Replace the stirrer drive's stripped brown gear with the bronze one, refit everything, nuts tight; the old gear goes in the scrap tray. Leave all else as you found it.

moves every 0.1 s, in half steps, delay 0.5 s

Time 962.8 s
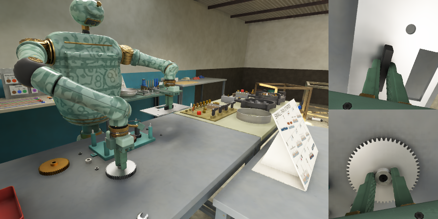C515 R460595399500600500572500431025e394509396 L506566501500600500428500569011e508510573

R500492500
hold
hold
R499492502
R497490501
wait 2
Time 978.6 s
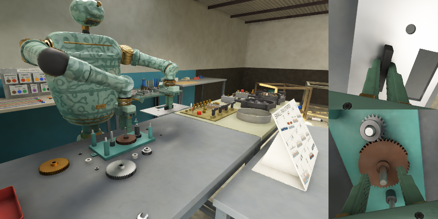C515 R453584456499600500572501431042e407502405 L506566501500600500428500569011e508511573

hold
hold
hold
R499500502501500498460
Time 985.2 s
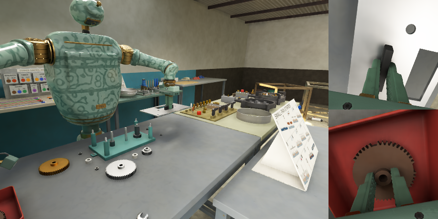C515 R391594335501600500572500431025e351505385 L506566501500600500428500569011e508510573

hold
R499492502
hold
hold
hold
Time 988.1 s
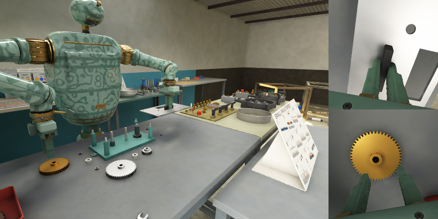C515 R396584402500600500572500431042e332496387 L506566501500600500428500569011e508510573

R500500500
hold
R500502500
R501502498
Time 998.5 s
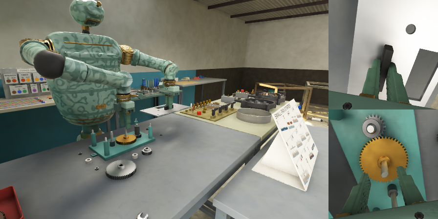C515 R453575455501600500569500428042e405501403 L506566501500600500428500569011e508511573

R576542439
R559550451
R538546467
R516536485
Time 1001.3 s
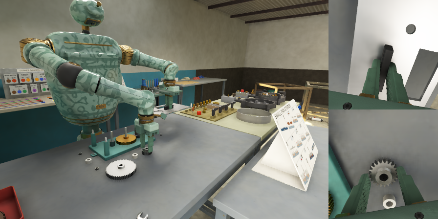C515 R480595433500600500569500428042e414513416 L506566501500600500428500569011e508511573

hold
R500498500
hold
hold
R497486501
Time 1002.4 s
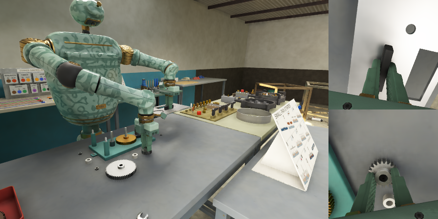C515 R480592433500600500569500428024e414511415 L506566501500600500428500569011e508511573

R414444570502496501500
R417464567
R428482559499498502500
R450504540501498503500
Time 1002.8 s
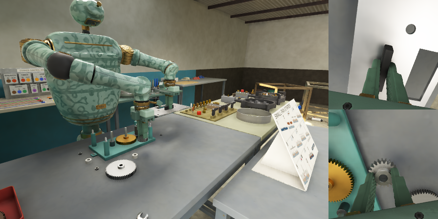C515 R470576441501600500570499429024e409502407 L506566501500600500428500569011e508511574

R472514522502498501500
R489512510
hold
hold
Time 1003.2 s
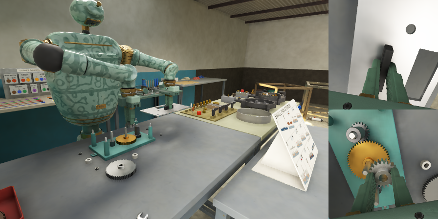C515 R454570454500600500572499430024e405497403 L506566501500600500428500569011e508511574

hold
R498500499500502500500
R500502500500508500500
R500506500500510500500
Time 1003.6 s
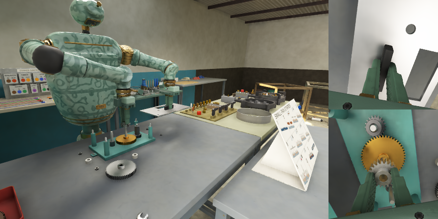C515 R452572456500600500572500431024e405499403 L506566501500600500428500569011e508511573

R499508502
R497510501
R498508499
R498506499
hold
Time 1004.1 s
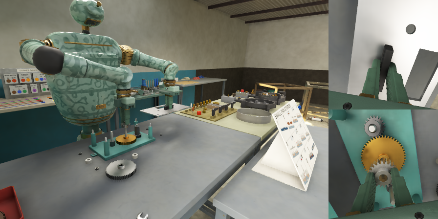C515 R453573456500600501569500427024e405500403 L506566501500600500428500569011e508511573

hold
R497500501
R499512502
R499524502
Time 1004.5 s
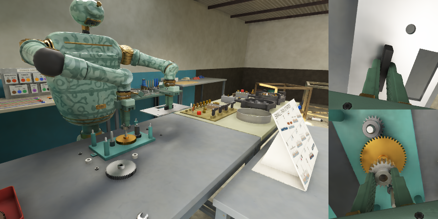C515 R453575455500600501569500427024e405501403 L506566501500600500428500569011e508511573

R497534501
R497536501
R497532501
R497524501
R497512501
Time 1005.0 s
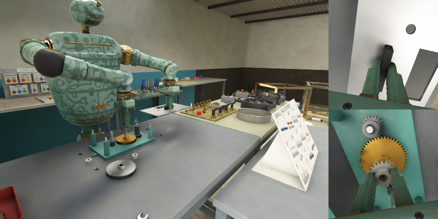C515 R453577456500600500569500427024e405503403 L506566501500600500428500569011e508511573

hold
hold
R497498501
hold
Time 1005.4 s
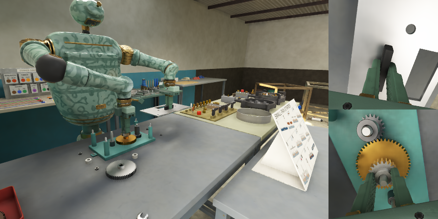C515 R453585456500600500569500427024e405508404 L506566501500600500428500569011e508511573

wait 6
R497498501500500500516
hold
hold
hold
R500496500
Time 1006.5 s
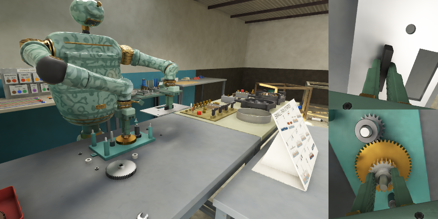C515 R453585456500600501569500427024e405508404 L506566501500600500428500569011e508511573

R500486500
R500474500
R500458500
R499450497
R504456486
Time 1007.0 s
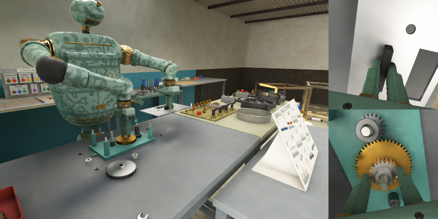C515 R453585456500600501569500427040e405507404 L506566501500600500428500569011e508511573

R515468469
R531486439
R540504415
R547524401
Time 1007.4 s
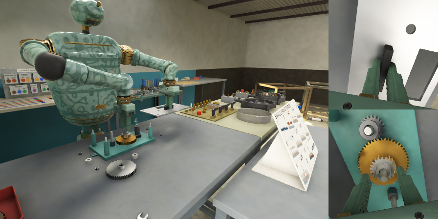C515 R453577455500600500569500427040e405503403 L506566501500600500428500569011e508511573

R548540399
R542556411
R533562430
R521554457
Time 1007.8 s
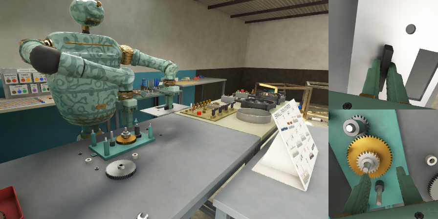C515 R460574441500600501569500427040e403499401 L506566501500600500428500569011e508511573

R507540481
R500522496498500499500
hold
hold
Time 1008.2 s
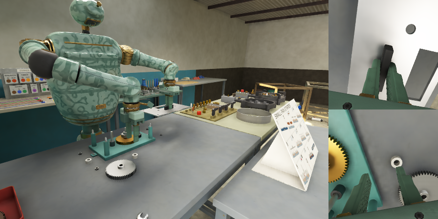C515 R467584425500600501569501427040e403505402 L506566501500600500428500569011e508511574

hold
hold
R499508502
R499518502
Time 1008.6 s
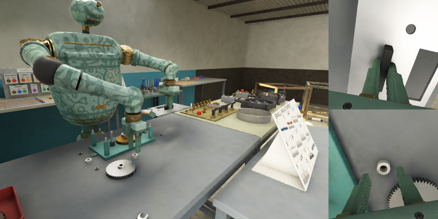C515 R469590423500600500569500427040e404508403 L506566501500600500428500569011e508511573

R499528502
R500530500
R500526500
R500518500
hold
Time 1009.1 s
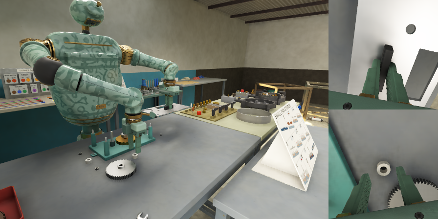C515 R469592423500600500569500427040e404509404 L506566501500600500428500569011e508511573

R497504501
hold
R499498502500500500476
hold
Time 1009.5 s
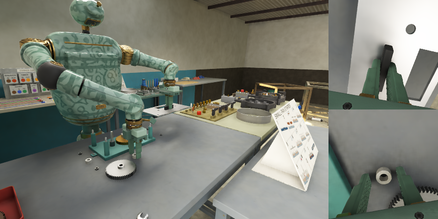C515 R469597423500600500569500427040e404513406 L506566501500600500428500569011e508511573

R500498500
hold
hold
R497498501500500500492
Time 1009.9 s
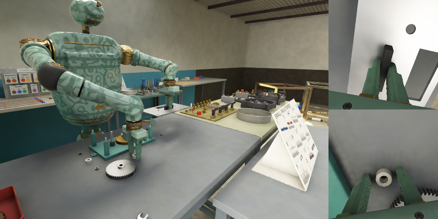C515 R469598423500600500569500427031e404513406 L506566501500600500428500569011e508511573

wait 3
R500490500
R499476502
R492452512
R485430526500498500500
R473420552
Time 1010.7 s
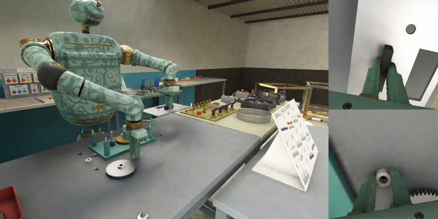C515 R469598423500600500569500427022e404513406 L506566501500600500428500569011e508511573

R462422575500496500500
R453434590
R448446599501496503500e504478500
R451466594501496503500
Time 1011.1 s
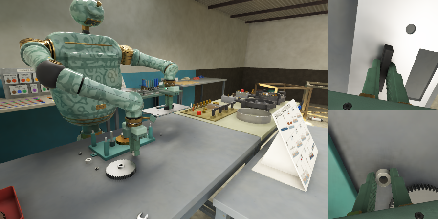C515 R468591425500600500569500427022e403507403 L506566501500600500428500569011e508511573

R456484583
R469504556502498501500
R483516532
hold
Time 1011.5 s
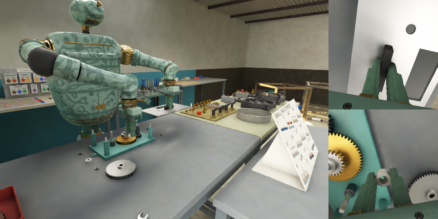C515 R460576440501600500571499429022e403499401 L506566501500600500428500569011e508511573

R497504505
hold
hold
R498500499
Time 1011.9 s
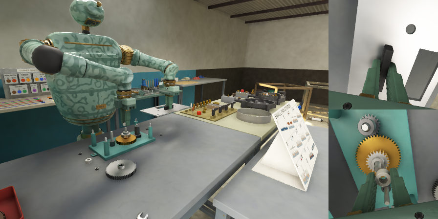C515 R453574455500600500572500431022e405500403 L506566501500600500428500569011e508511573

R500502500
R500504500
R502508501
R500510500
R498510499
R497510501
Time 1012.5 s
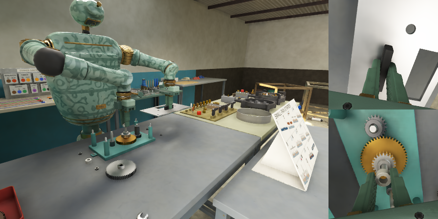C515 R452575456500600501572500431022e405501403 L506566501500600500428500569011e508511573

R497512501
R499512502
R497510501
R498510499
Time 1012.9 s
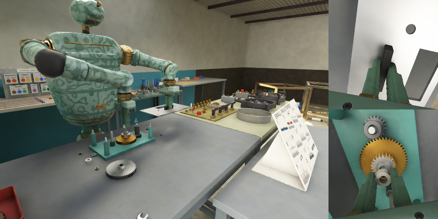C515 R453577456500600501572500431022e406502403 L506566501500600500428500569011e508511573

R498512499
R497512501
R499508502
hold
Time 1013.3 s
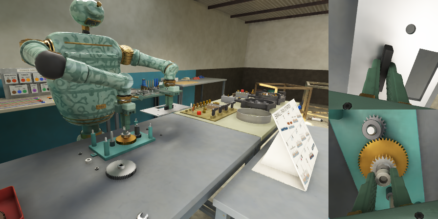C515 R453580456500600501572500431022e406504404 L506566501500600500428500569011e508511573

hold
R498500499498498499520
hold
R499498502500500500500
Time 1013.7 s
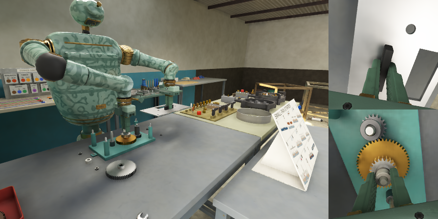C515 R453582456500600501572500431022e406505404 L506566501500600500428500569011e508511573

R499498502
R497494501
R498474499
R499454497
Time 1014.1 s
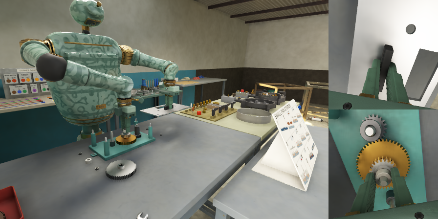C515 R453583455500600500573500431042e406505404 L506566501500600500428500569011e508511573

R501452483
R503462461
R509476425
R512488395
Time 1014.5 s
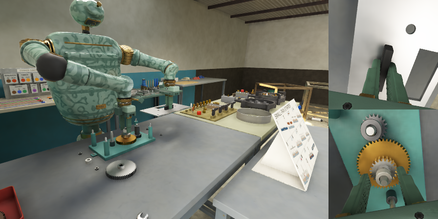C515 R453580456500600500572500431042e406504404 L506566501500600500428500569011e508511573

R513500380
R515508374
R516516373
R515524376
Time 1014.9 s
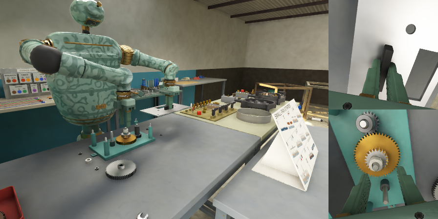C515 R454572447500600500572500431042e402498400 L506566501500600500428500569011e508511574

R513536384
R511544397
R507544430
R504534464
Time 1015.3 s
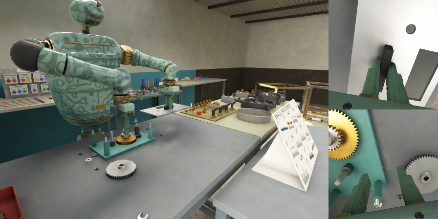C515 R458575418500600501572500431042e393497394 L506566501500600500428500569011e508511574

R501520489
hold
hold
R499500502
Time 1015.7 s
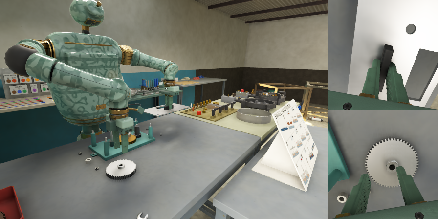C515 R460583400500600501572501431042e392501394 L506566501500600500428500569011e508511574

R499502502
R499512502
R499524502
R497534501
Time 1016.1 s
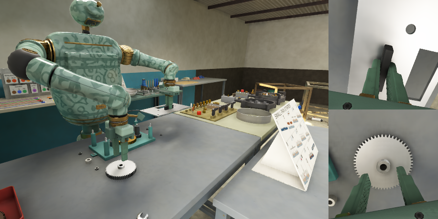C515 R460585399500600500572500431042e392503394 L506566501500600500428500569011e508511573

R498536499
R498532499
R500520500
R499510502
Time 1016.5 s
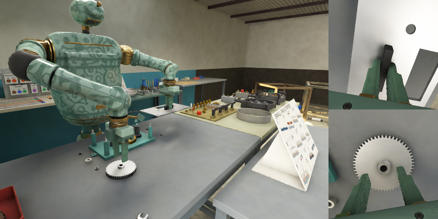C515 R460589399500600500572500431042e393505395 L506566501500600500428500569011e508511573

hold
hold
R497498501500500500460
R498498499500500500460
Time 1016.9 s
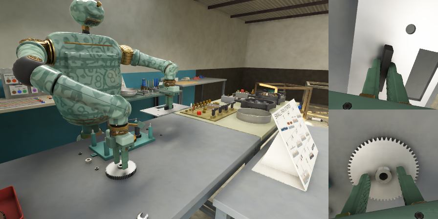C515 R460594399500600500572500431042e394509396 L506566501500600500428500569011e508511573

R498498499500500500460
R499498502500500500490
R499498502500500500490
R499498502500500500490
hold
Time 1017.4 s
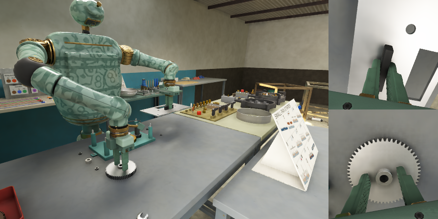C515 R460595399500600500572500431025e394509396 L506566501500600500428500569011e508511573

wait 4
R499486502
R499470502
R498436504
R494406513
R485380533
R473376556
R461396581
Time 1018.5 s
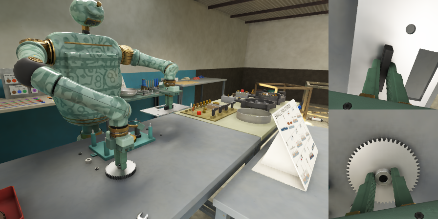C515 R460594399500600500572500431025e393508396 L506566500500600500428500569011e508511573

R453422599
R446452614
R444478617e500504500
R445510611e511524505
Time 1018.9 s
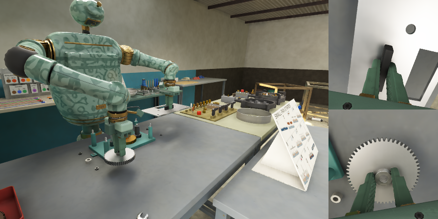C515 R458576404500600500572500431025e389495392 L506566500500600500428500569011e508511574

R452528597e518530509
R466536566e519532511
R483532536e512526508
R494516513e506514505
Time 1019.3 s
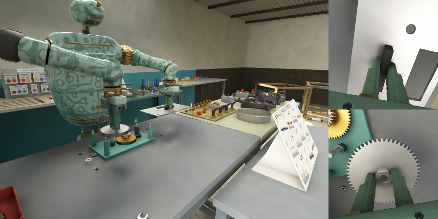C515 R448563424500600500572500431025e386490390 L506566501500600500428500569011e508511574

Re502500501
hold
hold
hold
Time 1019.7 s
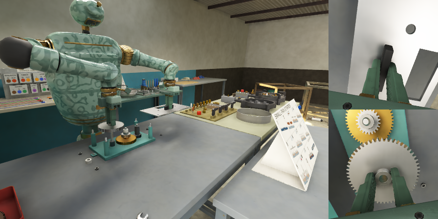C515 R440570441500600500572500431025e390497392 L506566501500600500428500569011e508511573

R499494502
R499498502
R499502502
R499504502
